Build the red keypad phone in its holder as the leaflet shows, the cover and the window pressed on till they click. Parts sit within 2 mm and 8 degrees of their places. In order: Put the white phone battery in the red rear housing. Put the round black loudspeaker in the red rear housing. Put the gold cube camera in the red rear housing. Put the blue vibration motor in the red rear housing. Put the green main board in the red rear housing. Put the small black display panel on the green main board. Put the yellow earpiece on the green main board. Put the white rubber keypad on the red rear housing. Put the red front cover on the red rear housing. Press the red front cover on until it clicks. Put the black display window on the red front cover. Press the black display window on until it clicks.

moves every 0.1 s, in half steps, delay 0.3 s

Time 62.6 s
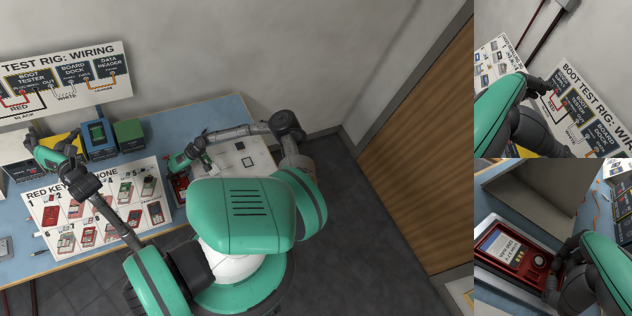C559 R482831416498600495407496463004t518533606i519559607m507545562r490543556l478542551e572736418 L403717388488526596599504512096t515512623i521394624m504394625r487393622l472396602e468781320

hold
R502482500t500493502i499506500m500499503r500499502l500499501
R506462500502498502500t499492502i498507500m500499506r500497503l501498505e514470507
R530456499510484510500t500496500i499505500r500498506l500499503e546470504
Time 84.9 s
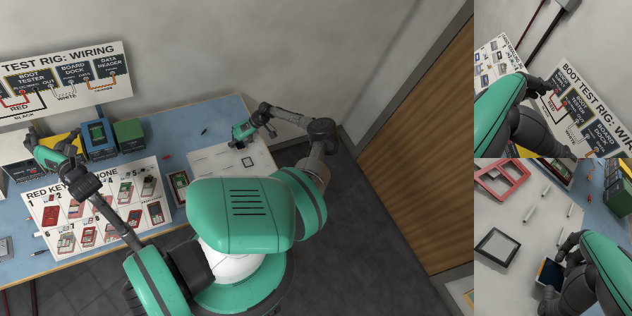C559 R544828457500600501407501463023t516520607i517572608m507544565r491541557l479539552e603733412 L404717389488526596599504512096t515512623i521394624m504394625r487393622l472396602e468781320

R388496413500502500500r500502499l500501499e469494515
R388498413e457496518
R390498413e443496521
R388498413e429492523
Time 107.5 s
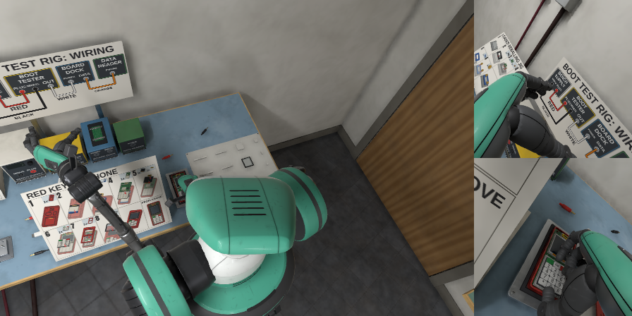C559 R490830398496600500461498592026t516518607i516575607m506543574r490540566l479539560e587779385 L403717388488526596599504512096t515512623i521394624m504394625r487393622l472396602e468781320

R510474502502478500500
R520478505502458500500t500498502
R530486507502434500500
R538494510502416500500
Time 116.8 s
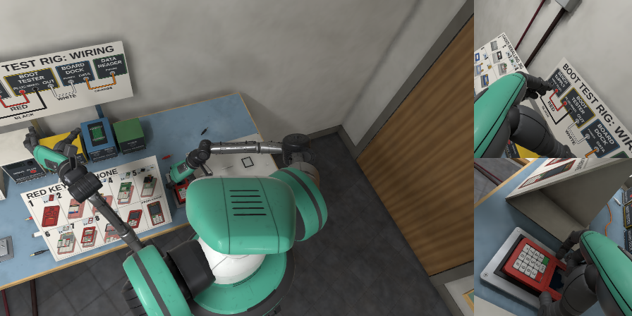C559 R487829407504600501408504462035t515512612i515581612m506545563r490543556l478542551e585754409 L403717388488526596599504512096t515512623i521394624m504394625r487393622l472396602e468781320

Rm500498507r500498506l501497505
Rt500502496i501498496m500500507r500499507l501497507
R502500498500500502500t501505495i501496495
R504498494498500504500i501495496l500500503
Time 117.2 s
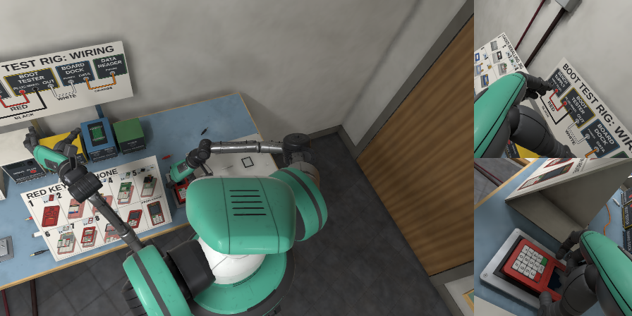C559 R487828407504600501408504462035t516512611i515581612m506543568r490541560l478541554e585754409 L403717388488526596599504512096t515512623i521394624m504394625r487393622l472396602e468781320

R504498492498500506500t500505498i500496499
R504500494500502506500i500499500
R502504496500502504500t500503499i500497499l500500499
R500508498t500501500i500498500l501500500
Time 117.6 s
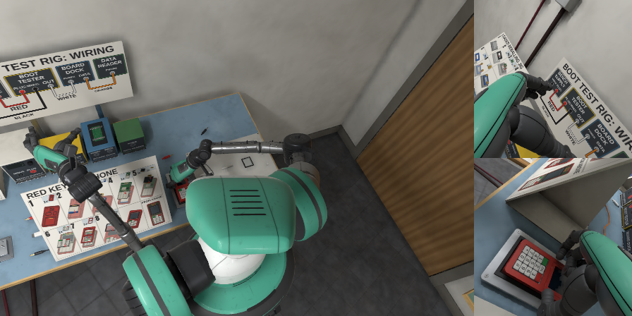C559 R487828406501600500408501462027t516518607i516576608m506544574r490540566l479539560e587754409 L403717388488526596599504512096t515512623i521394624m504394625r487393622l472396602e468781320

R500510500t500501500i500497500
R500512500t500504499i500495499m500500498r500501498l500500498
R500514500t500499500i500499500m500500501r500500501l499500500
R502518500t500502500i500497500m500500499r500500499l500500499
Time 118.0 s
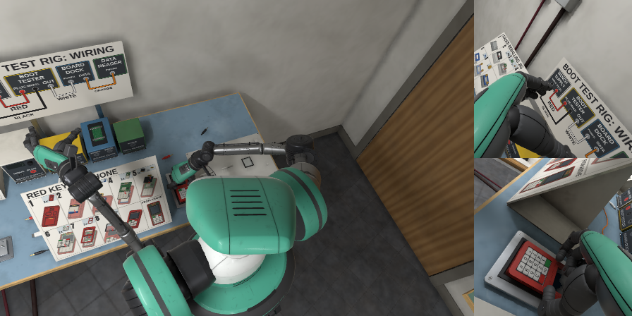C559 R487829405499600500407499462024t516520606i516573607m506544574r490540566l479539560e588755408 L403717388488526596599504512096t515512623i521394624m504394625r487393622l472396602e468781320

R502520500t500504500i500498500m500500497r500500497l501501498
R502522500t500503500m500500497r500500497
R502522500i500499501m500500497r500500497l501500497
Rt501500501i500500501m500500497r500500497l500500498
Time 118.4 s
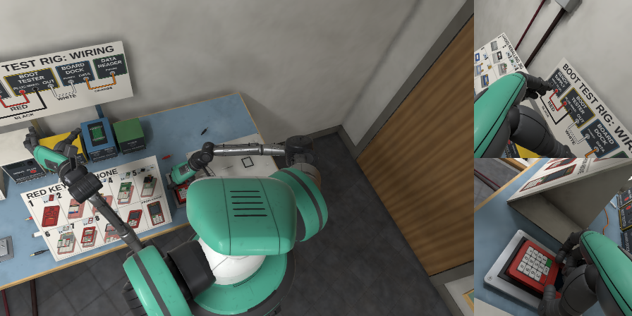C559 R487830405499600501407499463021t516521605i517571606m506544572r490540564l479539558e588755408 L404717388488526596599504512096t515512623i521394624m504394625r487393622l472396602e468781320

R502512500t500499502i499501502r500501498
R504504500m500500499r500501500
R504494500m500500501l500500501e504490504
R502486500i499502501m500500502r500500502l500500502
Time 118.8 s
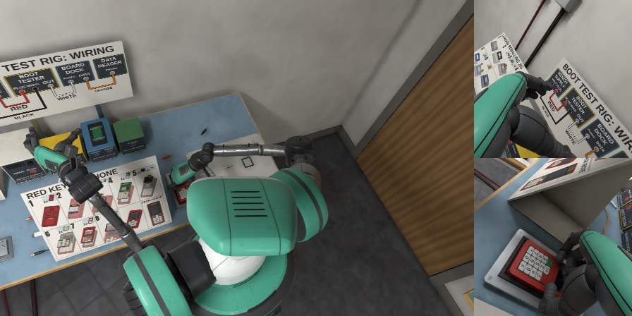C559 R487830405499600501407499463019t516523604i517570606m506544569r490540561l479540555e587755408 L404717388488526596599504512096t515512623i521394624m504394625r487393622l472396602e468781320

R500480500m500500503
R502478500t500498500i500502500m500500505r500499504l500499504
R502486500l501499503
R500496500l500500502
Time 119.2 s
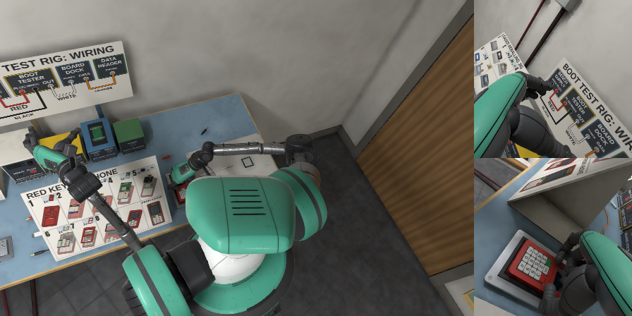C559 R487828405499600500407500462021t516522606i517572608m506544570r490541562l479540556e588754409 L403717389488526596599504512096t515512623i521394624m504394625r487393622l472396602e468781320

Rl500500501
Rt500499500i500501500
R502490500t499496501i499504500
R502478500
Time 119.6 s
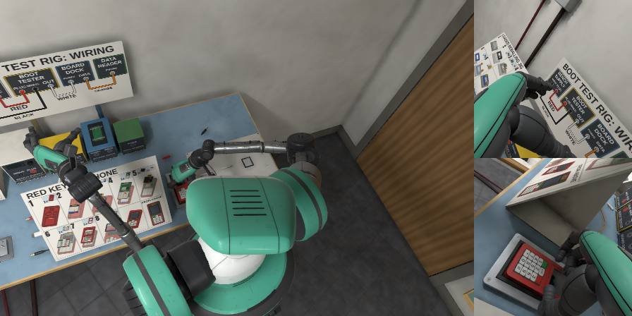C559 R487826405499600500407499462023t516520606i517573608m506544574r490540566l479539559e589753409 L403717388488526596599504512096t515512623i521394624m504394625r487393622l472396602e468781320

R522474509508500508500t500497500
R549478520517500519500i500501500
R584486536529500525500
R610492545535502528500
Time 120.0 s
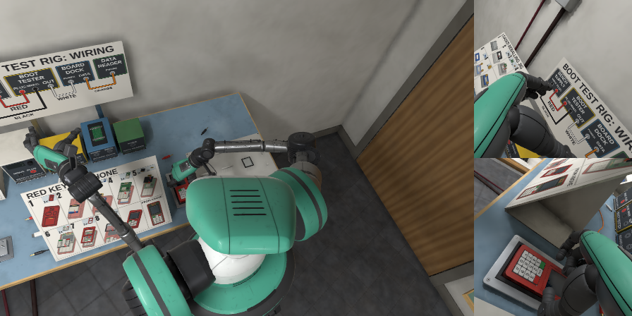C559 R489822406497600502407498462029t516517607i516577608m506544574r490540566l478539560e592751409 L403717388488526596599504512096t515512623i521394624m504394625r487393622l472396602e468781320

R624498552535502520500
R623502556534502510500
R621502558524502499500
R619502560514502491500
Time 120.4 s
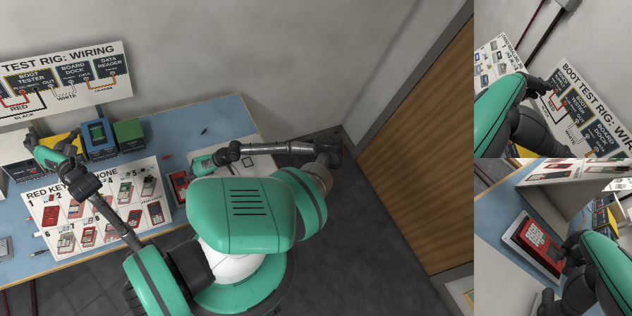C559 R510820416480595526408491462029t516517607i516577608m506544574r490540566l478539560e615740402 L404717388488526596599504512096t515512623i521394624m504394625r487393622l472396602e468781320

R617506564501502484500
R615510564485502481500
R601516559475500483500
R580528548471500487500
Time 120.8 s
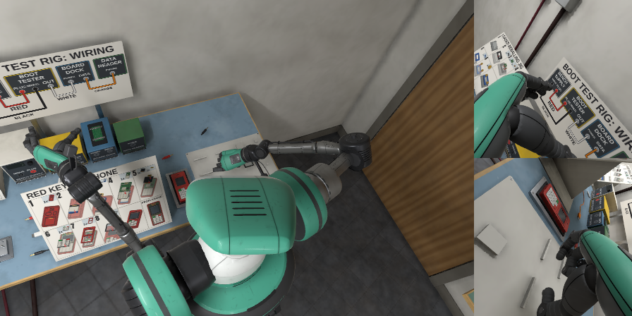C559 R536821430486592537407500463029t516517607i516577608m506544574r490540566l478539560e626727395 L403717388488526596599504512096t515512623i521394624m504394625r487393622l472396602e468781320

R549530530474500491500
R519522513484500495500
R504512502
hold
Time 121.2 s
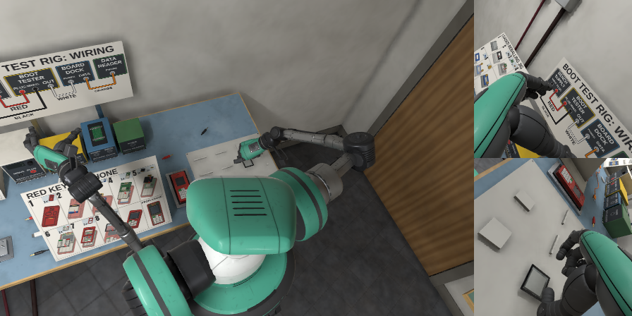C559 R554826439495598519407502462029t516517607i516577608m506544574r490540566l478539560e626728396 L404717389488526596599504512096t515512623i521394624m504394625r487393622l472396602e468781320

hold
hold
hold
R500508500498500500500
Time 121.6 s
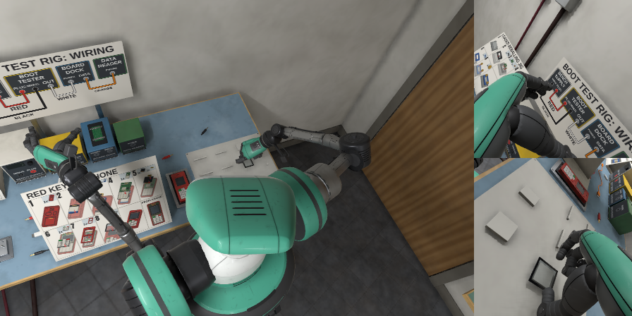C559 R554827439496599516407502462029t516517607i516577608m506544574r490540566l478539560e625729396 L403717388488526596599504512096t515512623i521394624m504394625r487393622l472396602e468781320

R500516500
R500520500
R500518500
R500514500
R498508500
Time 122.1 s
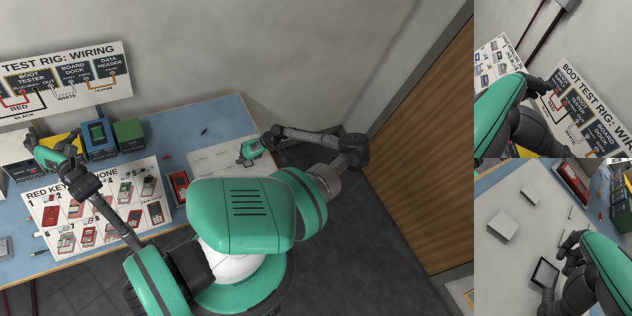C559 R554830439496599515407502462029t516517607i516577608m506544574r490540566l478539560e624731397 L403717388488526596599504512096t515512623i521394624m504394625r487393622l472396602e468781320

hold
R500500500
hold
hold
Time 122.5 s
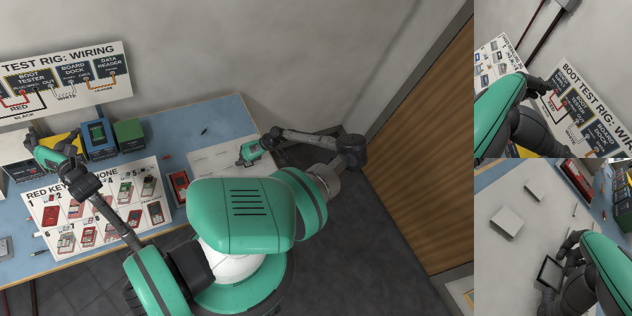C559 R554832439496599515407502462029t516517607i516577608m506544574r490540566l478539560e623733397 L403717388488526596599504512096t515512623i521394624m504394625r487393622l472396602e468781320

Rt500505500i500495500
hold
Ri501495500
Rt501503500i501495500
Rt500498500i500499500
Rt500501499i500497499m500500498r500501499l501500498
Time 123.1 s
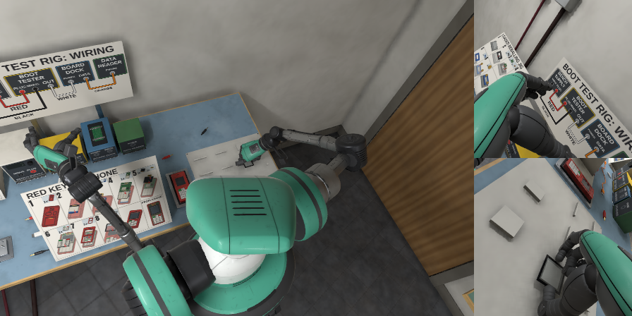C559 R554832439496599515407502462023t516521607i516573608m506544574r490540566l478539560e623733397 L403717388488526596599504512096t515512623i521394624m504394625r487393622l472396602e468781320

Rt500503498i501496498m500500497r500500497
Rl501500497
R500500500t500505499i501494499m500500497r500500497l501500497
Rm500500497r500500497
Ri500494498m500500497l501500497
Rm500500497r500500497
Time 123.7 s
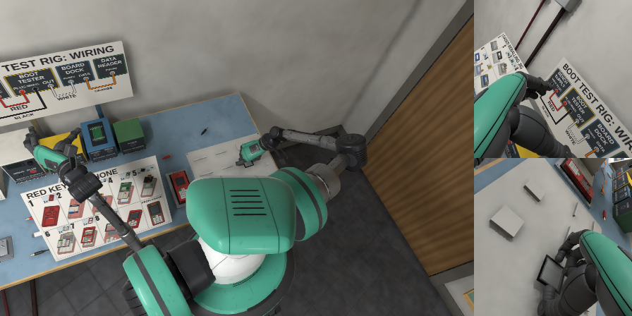C559 R554832439496599515407502462023t517520606i517572608m506544571r491540563l479539557e623733397 L403717388488526596599504512096t515512623i521394624m504394625r487393622l472396602e468781320

hold
R500494500m500500497r499500497l500500498
R500480500
R484470493m500500497r499501498l500501498
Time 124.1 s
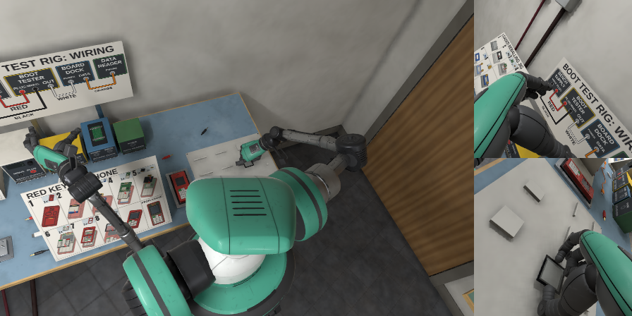C559 R554832439496599515407502462023t517520607i517572608m506544567r491540559l480539554e623733397 L403717388488526596599504512096t515512623i521394624m504394625r487393622l472396602e468781320

R457472482498500500500
R423480470494500498500
R394488459492500498500m500501499r500502499l500501499e467522526
R378492452492502498500
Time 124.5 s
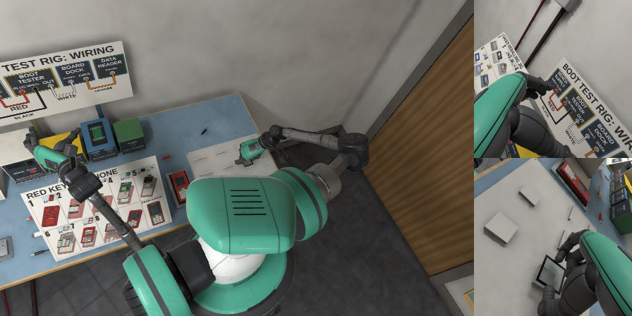C559 R550828438496599515407502463023t517520607i517572608m506544564r490540557l479540552e624731397 L404717388488526596599504512096t515512623i521394624m504394625r487393622l472396602e468781320

R374494450492502498500
R374498448492502498500
R374498450494502500500
R374498450494502500500
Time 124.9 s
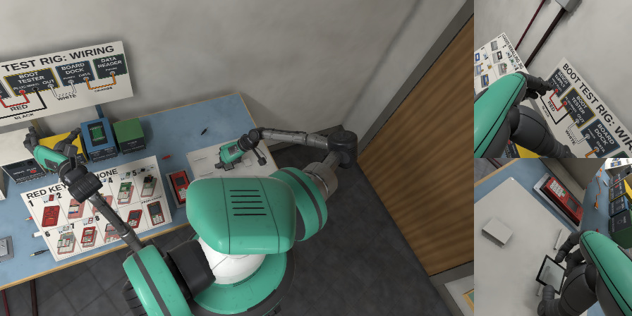C559 R526826428498600509407501463023t517520607i517572608m506545563r490542556l479541551e614738404 L403717389487526596599504512096t515512623i521394624m504394625r487393622l472396602e468781320

R374498450492500500500e407536528
R386500455492500500500e409528522
R410504464
R443508475498502500500
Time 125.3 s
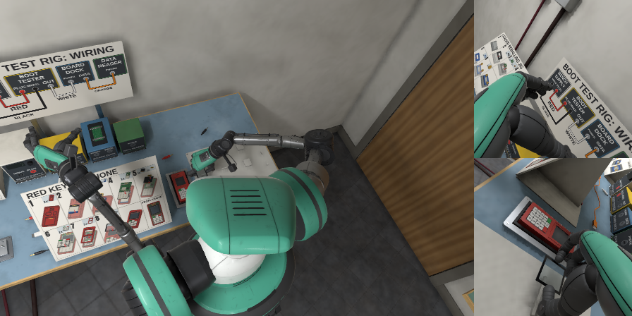C559 R498826417499600503407500464023t517520607i517572608m506545563r490542556l479541551e596747410 L404717388487526596599504512096t515512623i521394624m504394625r487393622l472396602e468781320

R477508489
R496506498
hold
hold
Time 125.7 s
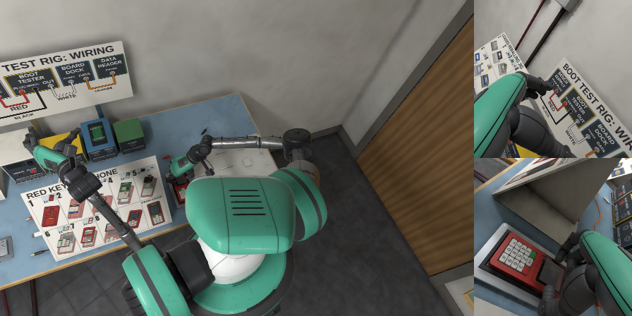C559 R484827411500600500407500464023t517520607i517572608m506545563r490542556l479541551e584751411 L403717388488526596599504512096t515512623i521394624m504394625r487393622l472396602e468781320

hold
R500502500512498505500
R500504498522498507500
R500504498518500505500
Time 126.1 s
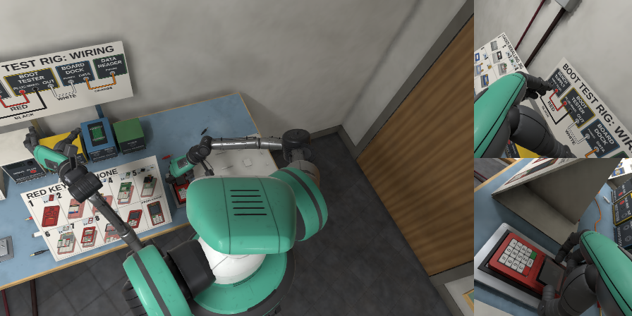C559 R485828411499600500406499465023t517520607i517572608m506545563r490542556l479541551e585751411 L403717388488526596599504512096t515512623i521394624m504394625r487393622l472396602e468781320

R500504498
hold
hold
hold
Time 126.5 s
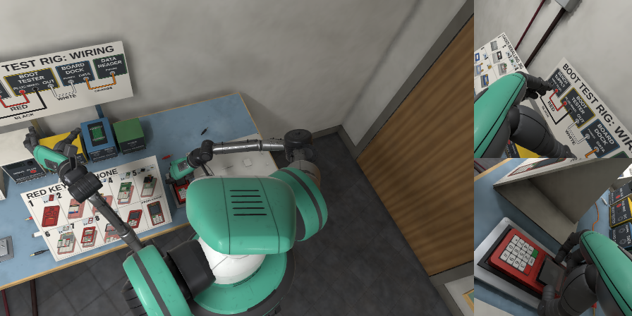C559 R485829411496599511407500464023t517520607i517572608m506545563r490542556l479541551e586751411 L404717388488526596599504512096t515512623i521394624m504394625r487393622l472396602e468781320

hold
Rt500504499i501496499r500501499l500501500
Rt500501500i500498500r500501500
Rt500499500i500501500r500499500l500499500
Rt500498500r500499500l500499500
Rt500497500i500503500
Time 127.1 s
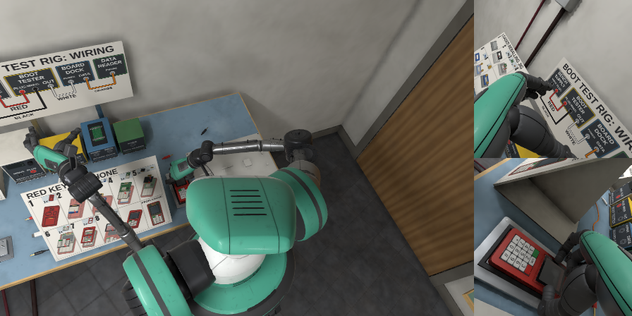C559 R485829411496599511407500464023t517520607i517572608m506545563r490543556l478542551e586751411 L403717388488526596599504512096t515512623i521394624m504394625r487393622l472396602e468781320

Rt500498500m500499504r500499502l500500502
Rm500499507r500499506l501499505
Rt500501500m500498508r500499505l501499504
Rm500500506
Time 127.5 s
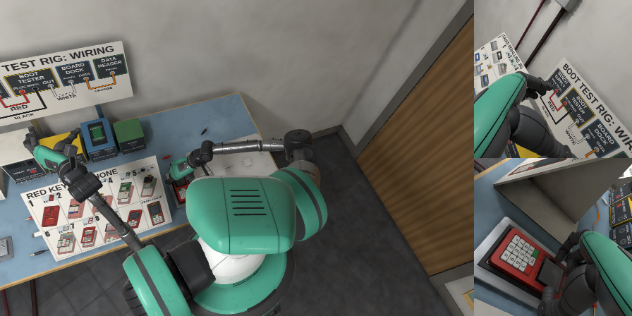C559 R484829411496599511407500464027t517518607i517574608m506545564r490541556l478541551e586751411 L403717388488526596599504512096t515512623i521394624m504394625r487393622l472396602e468781320

Rm500500504r500500502l501499503
Rm500500503r500500502
Rm500500502
R500494500r500500502l500500502
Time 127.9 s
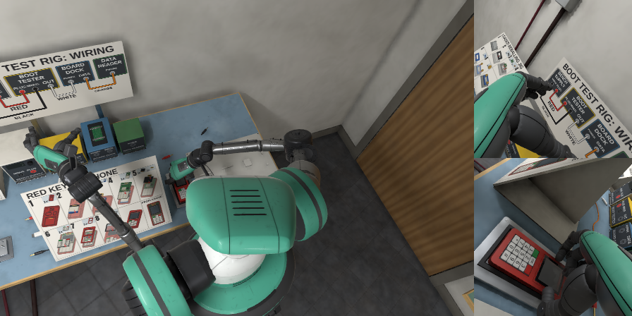C559 R484829411496599511407500464026t517518607i517575608m506544572r490540562l479539556e586751411 L403717388488526596599504512096t515512623i521394624m504394625r487393622l472396602e468781320

R500490500r500500502
hold
Rr500500502
hold
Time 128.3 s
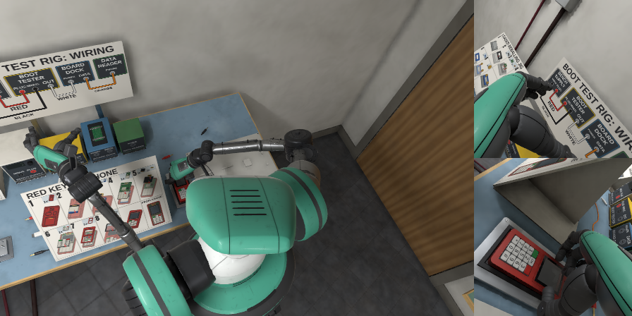C559 R484828411496599511407500464026t517519607i517575608m506544574r490540565l479539559e586750411 L403717388488526596599504512096t515512623i521394624m504394625r487393622l472396602e468781320

hold
R500500502492498500500t500505500i500495500
R500500504486498499500
R500500504484498497500i500495500
R500500502486498497500t500502499i500495500
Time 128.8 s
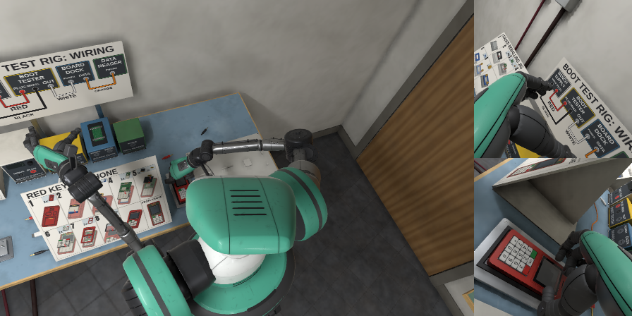C559 R484828412496600508407499463023t517521607i517573608m506544574r490540566l479539559e586750411 L403717388488526596599504512096t515512623i521394624m504394625r487393622l472396602e468781320

R500502502490498500500
R500506502t500502500i500497500
R500508500t501503500
R500510498t501502500
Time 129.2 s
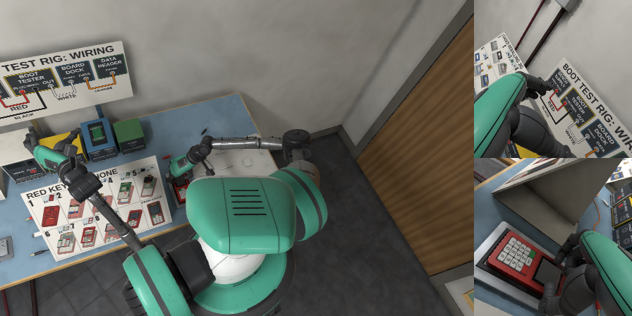C559 R484828412497600499407497462017t517524606i517568608m506544574r490540566l479539559e585751411 L403717388488526596599504512096t515512623i521394624m504394625r487393622l472396602e468781320

R500512500t500501499i500497499m500500499r500500499
R500516500t500503499i501495498m500500497r500500497l500501498
R502518500l501500497
R502520500m500500497r500500497
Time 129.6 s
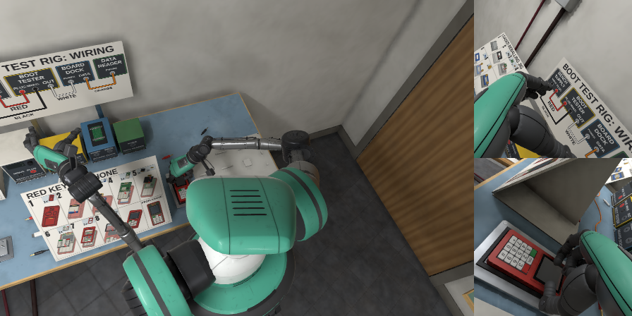C559 R484829412497600499408496462015t517525606i517566607m506544574r490540566l479539559e584752411 L404717388488526596599504512096t515512623i521394624m504394625r487393622l472396602e468781320

R504520498m500500497r500500497l501501498
R502516498i500500501m500500497l500500498
R502510498m500500497r500500497l500500498
R500502498t500499502i500501502m500500497r499501498l500501498
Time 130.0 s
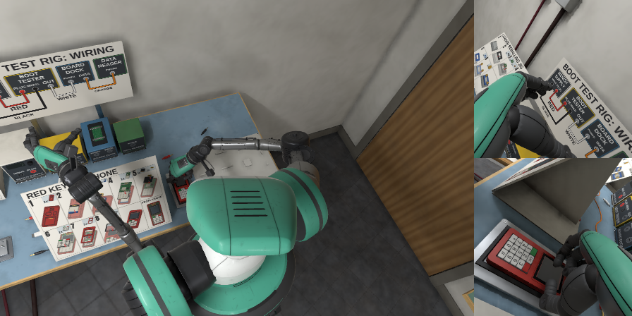C559 R484830412496600499407496462010t517528604i518563606m506544570r491540562l479539556e584753410 L404717388488526596599504512096t515512623i521394624m504394625r487393622l472396602e468781320

R500494498m500500499l500501499e502490506
R500484498i499502501m500500501r499501501l500501501
R502476498m500500503r500500502l500500502
R502476498i499502500m500500506r500500504l500500504
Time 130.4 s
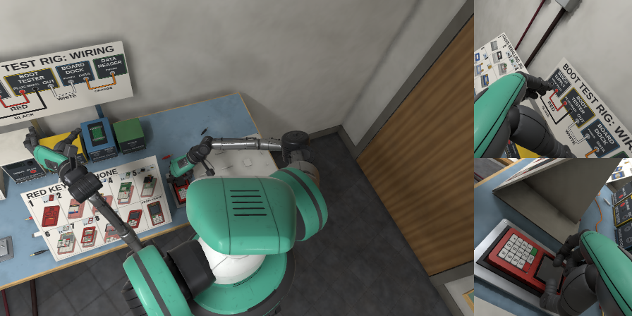C559 R484830412497600499407497462011t517528605i518564607m506544567r490541560l479540554e584752411 L403717388488526596599504512096t515512623i521394624m504394625r487393622l472396602e468781320

Rm500500506
Rr500500503
Rr500500502l500500501
Rt500499500i500501500l500499501
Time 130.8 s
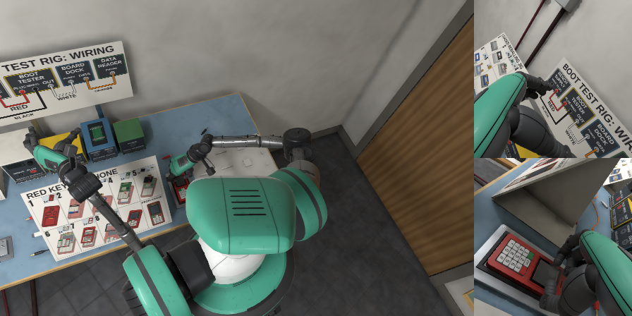C559 R485826412497600499407497462012t517528606i517566608m506543573r490541564l478540558e585750412 L404717388488526596599504512096t515512623i521394624m504394625r487393622l472396602e468781320

R500480500t499493500i499507500r500499501
R502454500t498488501i498512500r500499501
R514440499502504502500t498488505i498514505l501500501
R532442494504510506500t499490505l501500501
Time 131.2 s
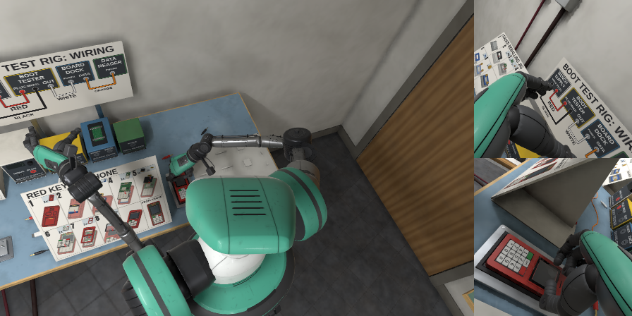C559 R485824412497600499408497462015t517526606i517568608m506543574r490541565l478540559e585749412 L403717389488526596599504512096t515512623i521394624m504394625r487393622l472396602e468781320

R552448492508516510500
R568454491509522514500t500497502
R577464490511524515500
R577474488513524515500
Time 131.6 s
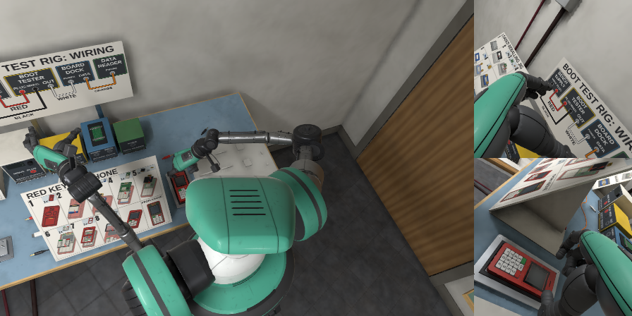C559 R491812411493600503405494468035t515513611i515582612m506543574r490540566l479539560e597743411 L403717389488526596599504512096t515512623i521394624m504394625r487393622l472396602e468781320

R575484488513526515500
R573492489513524513500
R557498491512518511500
R536500494508512506500
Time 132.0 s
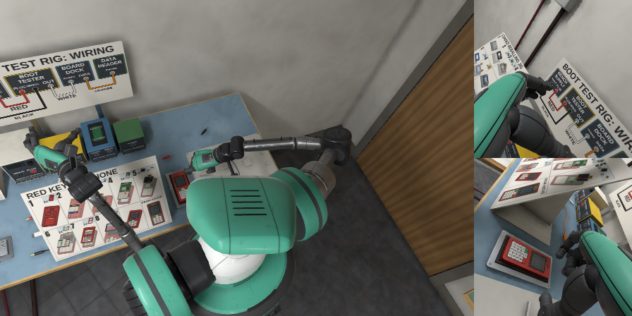C559 R509805409482597517402484487036t515512612i515582613m506543574r490540566l479539560e617734402 L404717388488526596599504512096t515512623i521394624m504394625r487393622l472396602e468781320

R518500497
R506500500500502500500
hold
hold
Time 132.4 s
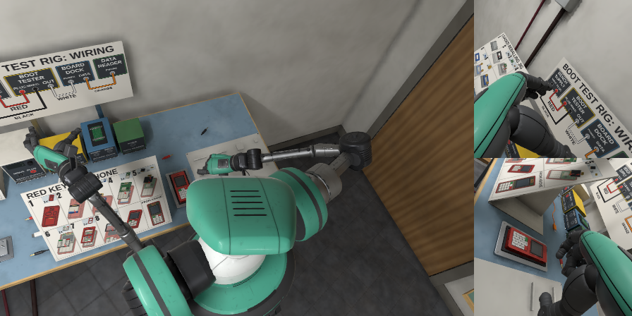C559 R516805408480595523402481494036t515512612i515582613m506543574r490540566l479539560e625728396 L404717388488526596599504512096t515512623i521394624m504394625r487393622l472396602e468781320

hold
hold
hold
hold
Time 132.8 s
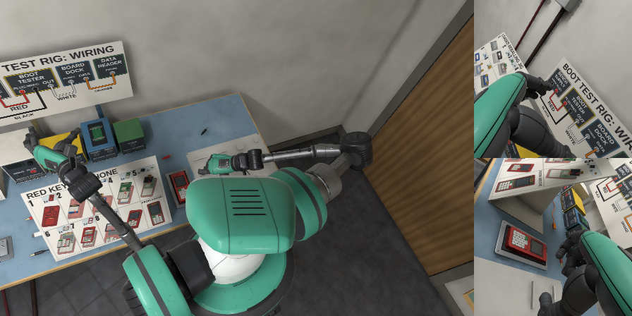C559 R516805408480595522402481494036t515512612i515582613m506543574r490540566l479539560e625728396 L403717388488526596599504512096t515512623i521394624m504394625r487393622l472396602e468781320

hold
hold
hold
hold
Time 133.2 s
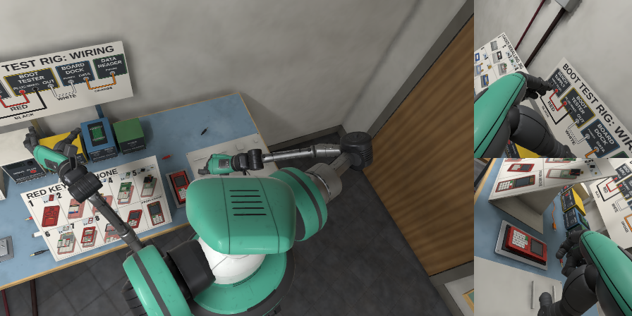C559 R516805408480595522402481494036t515512612i515582613m506543574r490540566l479539560e625728396 L403717388488526596599504512096t515512623i521394624m504394625r487393622l472396602e468781320

done
